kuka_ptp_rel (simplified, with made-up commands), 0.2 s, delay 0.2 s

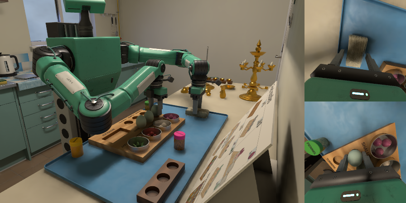R joints 69 16 -72 112 -106 108 15, 459 12 51, 0 0 -100, 97 -26 0, 44. L joints 82 37 -86 96 -96 91 62, 612 170 39, 0 1 -100, 6 -100 -1, 70. Torso joints 551. Camera 908 -773 401, -49 82 -32, 86 51 -1

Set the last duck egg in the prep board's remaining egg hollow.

R: PTP_REL {A1 -0.10, A2 0.04, A3 -0.12, A4 0.02, A5 -0.13, A6 -0.11, A7 -0.01}
R: GRIP(41.2)
L: PTP_REL {A1 -0.05, A2 0.03, A3 -0.02, A4 -0.01, A5 -0.04, A6 -0.06, A7 -0.03}
